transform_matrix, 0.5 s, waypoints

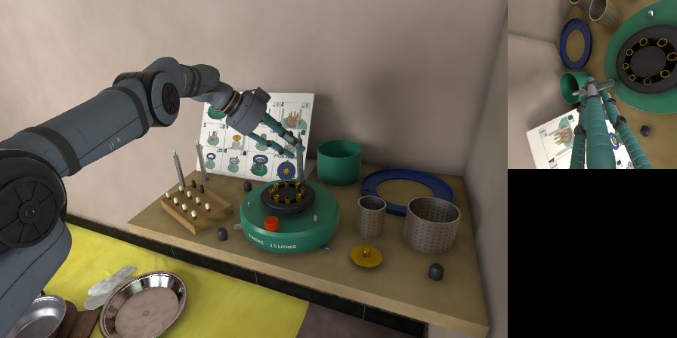R 832 9 177, 41 -60 -69, -91 -20 -37, 33. Base. Camera 118 -268 523, 77 44 -46, 45 -89 -11
matrix: -0.083 -0.908 0.411 0.832 -0.775 -0.200 -0.599 0.009 0.626 -0.368 -0.687 0.177; gripper: 0.033
base: 0.000 0.000 0.000

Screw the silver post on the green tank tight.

matrix: 0.387 -0.725 0.569 0.829 -0.742 -0.612 -0.274 0.004 0.547 -0.316 -0.775 0.177
